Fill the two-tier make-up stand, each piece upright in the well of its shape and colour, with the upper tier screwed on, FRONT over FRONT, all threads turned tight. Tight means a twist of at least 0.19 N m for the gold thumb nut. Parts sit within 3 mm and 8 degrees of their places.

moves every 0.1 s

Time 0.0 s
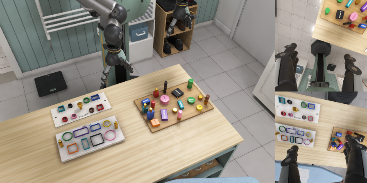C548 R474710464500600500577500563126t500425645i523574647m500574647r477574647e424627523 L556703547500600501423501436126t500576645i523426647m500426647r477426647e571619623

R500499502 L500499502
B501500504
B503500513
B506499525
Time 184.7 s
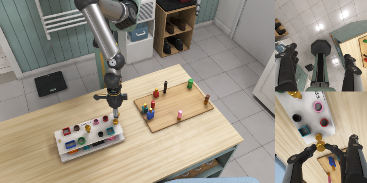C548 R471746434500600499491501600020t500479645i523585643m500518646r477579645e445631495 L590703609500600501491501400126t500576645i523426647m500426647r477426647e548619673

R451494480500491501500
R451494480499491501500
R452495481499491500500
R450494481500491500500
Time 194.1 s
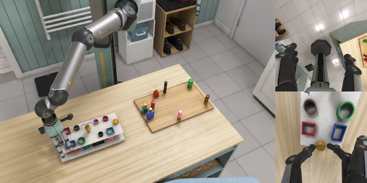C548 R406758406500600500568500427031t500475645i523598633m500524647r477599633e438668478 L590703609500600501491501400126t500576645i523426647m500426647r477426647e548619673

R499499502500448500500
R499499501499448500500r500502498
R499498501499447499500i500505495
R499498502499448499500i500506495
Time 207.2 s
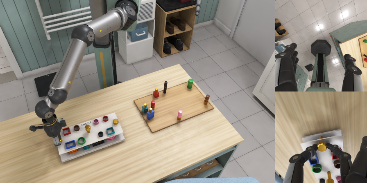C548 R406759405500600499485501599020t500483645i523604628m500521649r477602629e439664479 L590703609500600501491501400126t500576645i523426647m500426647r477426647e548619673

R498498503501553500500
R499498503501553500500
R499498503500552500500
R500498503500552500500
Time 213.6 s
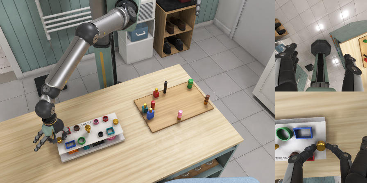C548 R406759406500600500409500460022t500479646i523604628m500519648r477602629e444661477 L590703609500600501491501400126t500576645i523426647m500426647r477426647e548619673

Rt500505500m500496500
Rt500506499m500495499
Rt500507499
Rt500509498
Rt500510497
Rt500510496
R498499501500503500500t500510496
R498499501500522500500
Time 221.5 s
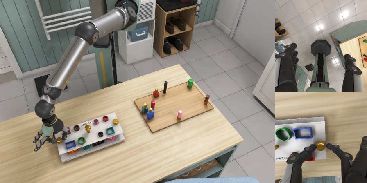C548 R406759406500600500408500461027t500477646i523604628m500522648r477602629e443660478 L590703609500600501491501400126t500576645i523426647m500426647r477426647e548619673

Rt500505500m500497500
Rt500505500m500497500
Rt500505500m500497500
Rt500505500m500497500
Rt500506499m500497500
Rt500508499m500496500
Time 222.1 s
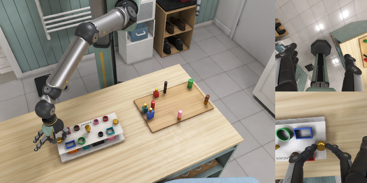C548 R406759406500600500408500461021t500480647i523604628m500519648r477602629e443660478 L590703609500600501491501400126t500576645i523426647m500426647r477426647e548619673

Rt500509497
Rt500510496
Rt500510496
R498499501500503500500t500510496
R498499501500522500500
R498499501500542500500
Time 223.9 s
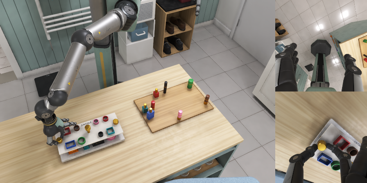C548 R406759405500600499553501585021t500482646i523604628m500521649r477602629e438670478 L590703609500600501491501400126t500576645i523426647m500426647r477426647e548619673

R501499503501553500500e510522491
R501498503501553500500
R502499503501553500500
R502499502500553500500e508512495
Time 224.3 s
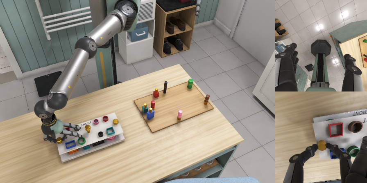C548 R405759406500600500598500521021t500482645i523604628m500521649r477602629e442678475 L590703609500600501491501400126t500576645i523426647m500426647r477426647e548619673

R502498502500553500500e504504498
R503498502501552500500e502500498
R503499501501553500500e503499499
R503499501500553500500e502501499
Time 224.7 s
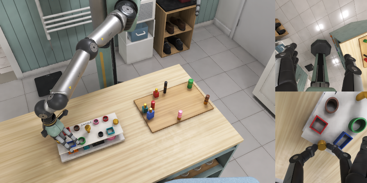C548 R405759406499600500583501444021t500482646i523604628m500521649r477602629e442679474 L590703609500600501491501400126t500576645i523426647m500426647r477426647e548619673

R503499501500552499500e500501499
R503498501500553499500e502503498
R503498500500553500500e504503498
R502499500500553500500e501501499
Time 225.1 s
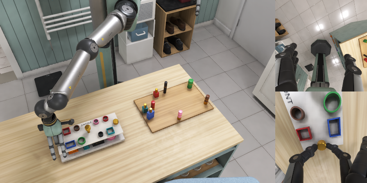C548 R405759406500600500518500402021t500482646i523604628m500520649r477602629e443679474 L590703609500600501491501400126t500576645i523426647m500426647r477426647e548619673

R502499500500553500500e500500499
R502498499500549500500e501499499
R501498499500530500500
hold
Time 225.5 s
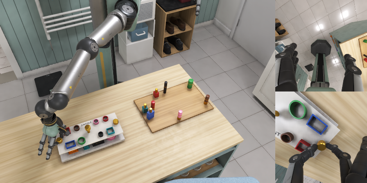C548 R406759406500600501454501411021t500481646i523604628m500520649r477602629e443679474 L590703609500600501491501400126t500576645i523426647m500426647r477426647e548619673

hold
R500499500499500500500
hold
hold
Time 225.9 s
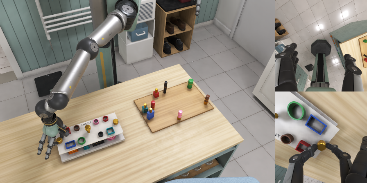C548 R406759406500600500452500412021t500481646i523604628m500520649r477602629e442679474 L590703609500600501491501400126t500576645i523426647m500426647r477426647e548619672

Rt500507498m500497499
Rt500502500m500499500
Rt500499500m500501500
R500499500499496500500
R500499500499480500500m500501500
R500499501500463500500t500500499m500502500
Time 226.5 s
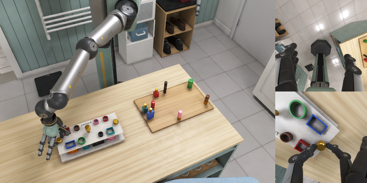C548 R406759406500600500464500407025t500478646i523604628m500521649r477602629e441678475 L590703609500600501491501400126t500576645i523426647m500426647r477426647e548619672

R499499502500455500500t500498499m500504500
R499499502499454499500t500495499m500506499
R499499502499454499500t500494499i500499501m500504498
R499499502500456500500m500501498
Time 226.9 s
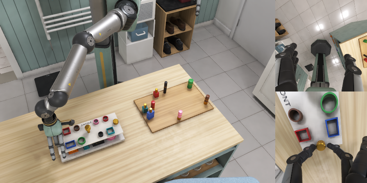C548 R406759406500600500533500406033t500475645i523604628m500525648r477602629e439671478 L590703609500600501491501400126t500576645i523426647m500426647r477426647e548619673

R500499501500468500500t500499499m500499498
R500499501499482500500t500501500
R500499502499492500500t500502500m500499500
Rm500499500
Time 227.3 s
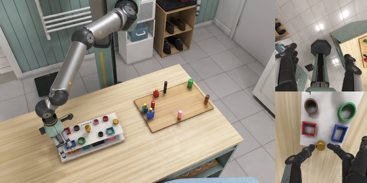C548 R406759406500600500563500422033t500474645i523603629m500524647r477602629e438668479 L590703609500600501491501400126t500576645i523426647m500426647r477426647e548619673

R498498501500500499500
hold
R500499501500500500500
hold
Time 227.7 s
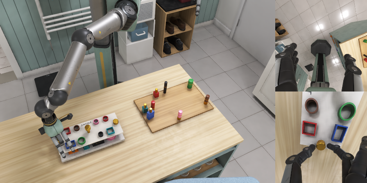C548 R406759406500600500563500422031t500475645i523603629m500524647r477602629e438668478 L590703609500600501491501400126t500576645i523426647m500426647r477426647e548619673

hold
R499499502
hold
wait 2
R499501502t500502500m500498500
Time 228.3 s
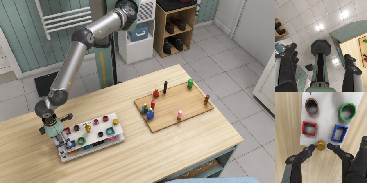C548 R406759406500600500563500422031t500475645i523603629m500524647r477602629e438668478 L590703609500600501491501400126t500576645i523426647m500426647r477426647e548619673

R499502502t500505500m500495500
Rt500505500m500495500
R499501501t500505500m500495500
Rt500505500m500495500
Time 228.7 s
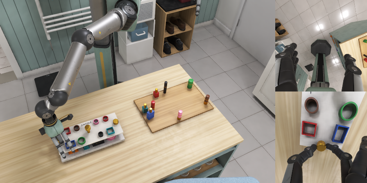C548 R406760406500600500563500422022t500479645i523603629m500519647r477602629e438669478 L590703609500600501491501400126t500576645i523426647m500426647r477426647e548619673

Rt500505498i500499501m500491497r500500501
Rt500517493i500495504m500474488r500497503
Rt500527486i500494505m500460476r500494505
Rt500528485i500494505m500459474r500494505
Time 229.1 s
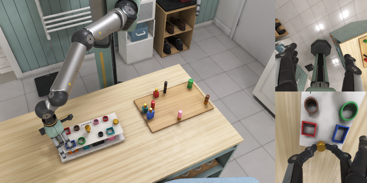C548 R406760406500600500563500422018t500481644i523599632m500517646r477599632e438669478 L590703609500600501491501400126t500576645i523426647m500426647r477426647e548619673

Rt500529485i500494505m500458474r500494505
Rt500530484i500494505m500458473r500494505
Ri500493505r500493505
R500498502i500493504m500457472r500493505
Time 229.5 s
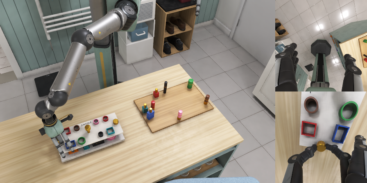C548 R406760406500600500563499422017t500481644i523591638m500517646r477592638e438669478 L590703609500600501491501400126t500576645i523426647m500426647r477426647e548619673

R500497502i500494504r500493504
Ri500493504r500493504
Ri500493504r500494503
Ri500495503r500494503
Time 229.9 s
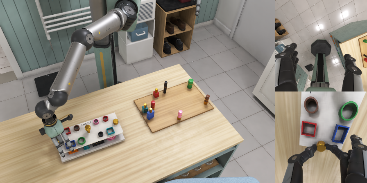C548 R406760406500600500563500422017t500481644i523583643m500517646r477584642e438669478 L590703609500600501491501400126t500576645i523426647m500426647r477426647e548619673

Ri500496502r500494503
R500497502500504500500
R500497502500512500500m500458473r500496502
R500497502500518500500
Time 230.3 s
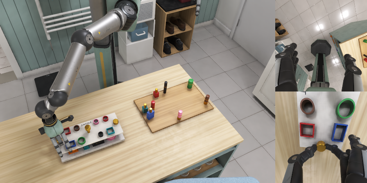C548 R406760406500600499553499415017t500481644i523580644m500517646r477579645e438669478 L590703609500600501491501400126t500576645i523426647m500426647r477426647e548619673

R500497502501520500500i500498500
R500497502501520500500
R500497502500519501500
R500497502500519501500i500499501
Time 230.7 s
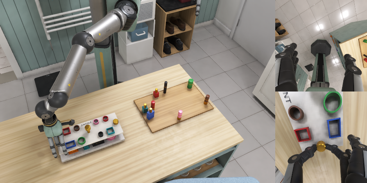C548 R406760406500600500526500403017t500481644i523578644m500516646r477578645e438672477 L590703609500600501491501400126t500576645i523426647m500426647r477426647e548619673

R500497502500520500500
R500497502500518500500
R501497502500512500500
R501497502501508500500
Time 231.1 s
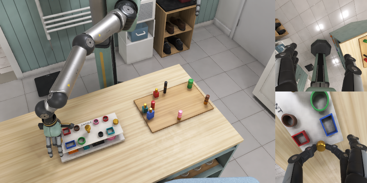C548 R405760406500600499504499400017t500481644i523578645m500516646r477578645e439674477 L590703609500600501491501400126t500576645i523426647m500426647r477426647e548619673

R500498502500499500500
hold
Rt500529485m500459475
hold
hold
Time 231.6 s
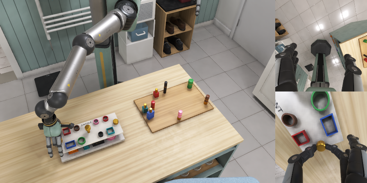C548 R405760406500600499507499400017t500481644i523578645m500516646r477578645e439674477 L590703609500600501491501400126t500576645i523426647m500426647r477426647e548619673

Rt500524489m500466481
Rt500510497m500486495
Rt500499500m500500501
Rm500501500
hold
Rt500500499m500500499
Rt500498499m500501499
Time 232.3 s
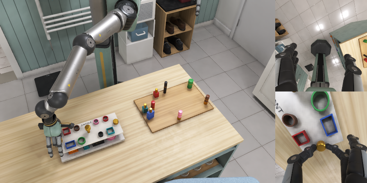C548 R405760406500600499506499400023t500479645i523578645m500519646r477578645e439674477 L590703609500600501491501400126t500576645i523426647m500426647r477426647e548619673

Rt500495500i500507496m500506500r500507497
Rt500493500i500514492m500507500r500514492
Rt500495500i500519488m500505500r500517489
R499498502t500498500i500516490m500502500r500516489
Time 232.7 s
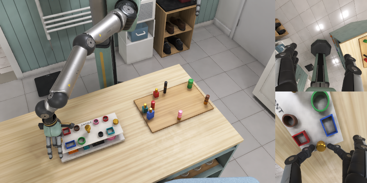C548 R406760406500600499506499400034t500473644i523592637m500525646r477592637e439674477 L590703609500600501491501400126t500576645i523426647m500426647r477426647e548619673

R500488502i500511492r500512491
R502475503i500507494r500508494
R512469508500497500500
R525469514500492500500i500504496r500502498
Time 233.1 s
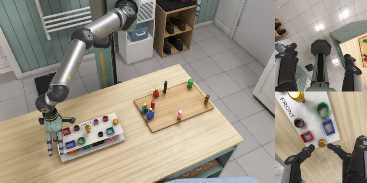C548 R410750407500600499510499400034t500473644i523598633m500525646r477602630e438667479 L590703609500600501491501400126t500576645i523426647m500426647r477426647e548619673

R537480518500489499500i500504496
R544491521500487499500
R547498521500486500500r500501499
R547499520501487500500
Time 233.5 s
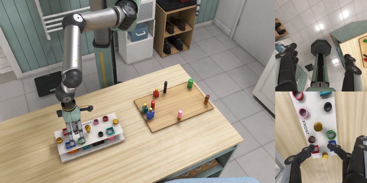C548 R429746416499600499529499404034t500473644i523598633m500525646r477602629e429656489 L590703609500600501491501400126t500576645i523426647m500426647r477426647e548619673

R547499520501487499500i500504496e496489509
R547499521500486499500
R546499521500486499500
R546499521501487499500
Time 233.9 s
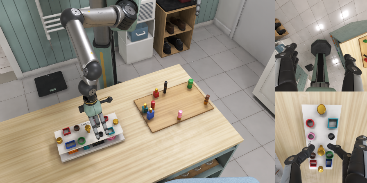C548 R451746425500600499548499413034t500473644i523597634m500525646r477602629e427652493 L590703609500600501491501400126t500576645i523426647m500426647r477426647e548619672

R546499521501487500500
R547499520500487500500i500504496
R547499520500487499500
R547499521500487499500e512496492
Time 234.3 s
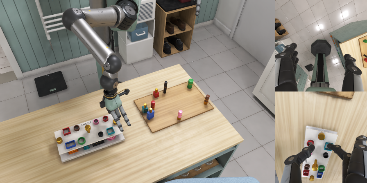C548 R472746433500600499565499424034t500473644i523597634m500525646r477602629e429651491 L590703609500600501491501400126t500576645i523426647m500426647r477426647e548619672

R546498521500486500500e518490491
R546498521500486500500e520494489
R546499521501487499500i500504497
R546499520501487499500
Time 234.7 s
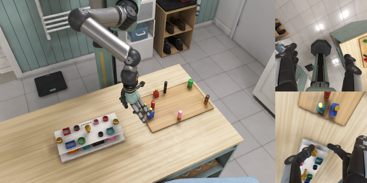C548 R493746442500600500579500439034t500473644i523598634m500525646r477602629e436649487 L590703609500600501491501400126t500576645i523426647m500426647r477426647e548619672

R547499520500486500500e527495486
R546499520500487500500i500504496e530494486
R543502520500488500500
R536506516500489499500i500504497
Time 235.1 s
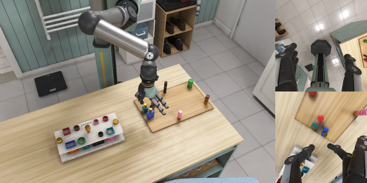C548 R513747450499600500590500456034t500473644i523599632m500525646r477602629e448649481 L590703609500600501491501400126t500576645i523426647m500426647r477426647e548619673

R522511510500493499500
R508513504
R500509502
hold
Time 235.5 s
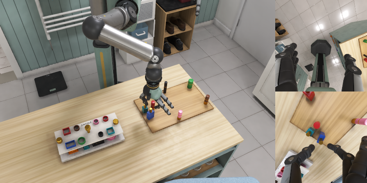C548 R517752452500600500591500459034t500473644i523603629m500525646r477602629e452652477 L590703609500600501491501400126t500576645i523426647m500426647r477426647e548619673

hold
hold
R500499501
hold
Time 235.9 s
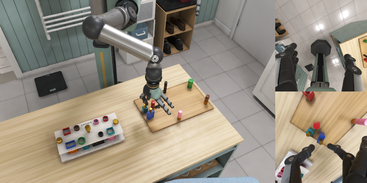C548 R517752452500600500591500459034t500473644i523603629m500525646r477602629e452652477 L590703609500600501491501400126t500576645i523426647m500426647r477426647e548619673

R499500500
hold
hold
R499499501
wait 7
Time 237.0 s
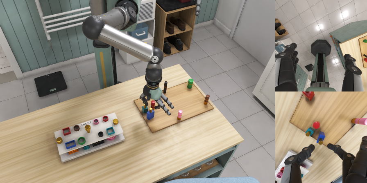C548 R517752452500600500591500459034t500473644i523603629m500525646r477602629e452652477 L590703609500600501491501400126t500576645i523426647m500426647r477426647e548619673

R498508501500499500500t500502500m500498500
R498517502t500504500m500496500
R498519502
R499515501t500504501m500496501
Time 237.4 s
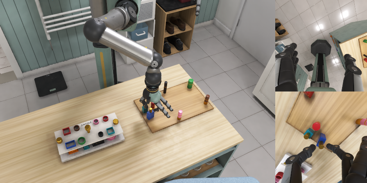C548 R517759452500600500592500460028t500476644i523603629m500522646r477602629e453654476 L590703609500600501491501400126t500576645i523426647m500426647r477426647e548619673

R499508501t500502500i500499501m500496499
Rt500511497i500495504m500483494r500496503
Rt500501500i500499500m500499500r500501500
Rt500507498i500498502m500491498r500498502
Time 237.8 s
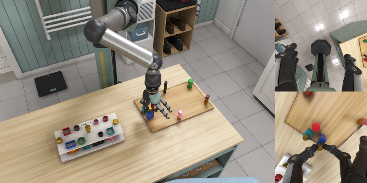C548 R517760452500600500592500460015t500481644i523600631m500514644r477601630e454655475 L590703609500600501491501400126t500576645i523426647m500426647r477426647e548619673

Rt500497501i500503498m500508503r500502499
Rm500506502
Rt500499501m500501501
Rt500505499i500498502m500490497r500498502
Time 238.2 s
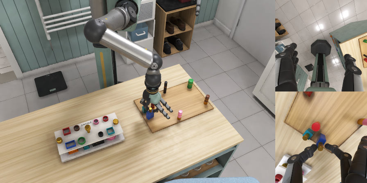C548 R517760452500600500592500460019t500480644i523603629m500517646r477603629e454655475 L590703609500600501491501400126t500576645i523426647m500426647r477426647e548619673

Rt500510497i500494505m500482494r500495504
Rt500501501i500500499m500500501r500500499
Rt500501500i500501499m500501501r500502498
Rt500505498i500499500m500494497r500499501
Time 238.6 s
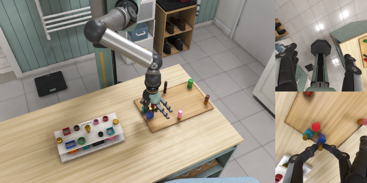C548 R517760452500600500592500460013t500482644i523601630m500513646r477601630e454655475 L590703609500600501491501400126t500576645i523426647m500426647r477426647e548619673

Rt500510496i500494504m500485493r500495504
Rt500511496i500494505m500484493
Ri500494505r500494505
Ri500493504r500493505
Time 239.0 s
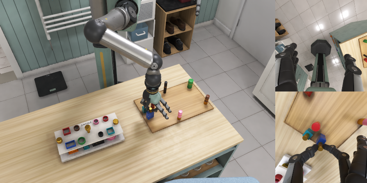C548 R517760452500600500592500460009t500484644i523595636m500511645r477595635e454655475 L590703609500600501491501400126t500576645i523426647m500426647r477426647e548619673

R498491501t500510496i500493504m500485493
R498477500i500493504m500484493r500493504
R491466497i500495503r500493504
R480460492499502500500i500495503r500493504
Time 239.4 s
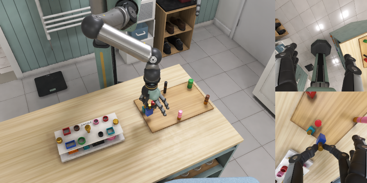C548 R514750451500600500592500460009t500484644i523586640m500511645r477587640e451651478 L590703609500600501491501400126t500576645i523426647m500426647r477426647e548619673

R468464486499503500500i500495503r500493504
R459475480499503500500i500495503r500493504
R453486477499504500500
R452490476499504500500i500495503r500496502
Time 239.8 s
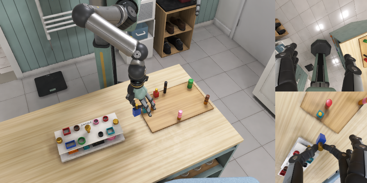C548 R496741441500600498589499455009t500484644i523581643m500511645r477580644e442644487 L590703609500600501491501400126t500576645i523426647m500426647r477426647e548619673

R452490477499504500500
R452490477498504500500
R452490477498504500500
R451490477498503501500
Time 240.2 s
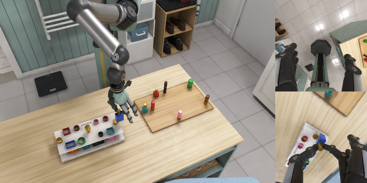C548 R475736430500600496586498450009t500484644i523578645m500511645r477578645e435641493 L590703609500600501491501400126t500576645i523426647m500426647r477426647e548619673

R452490477498503501500
R453490477498504500500
R452490477498504500500
R452490478499504500500
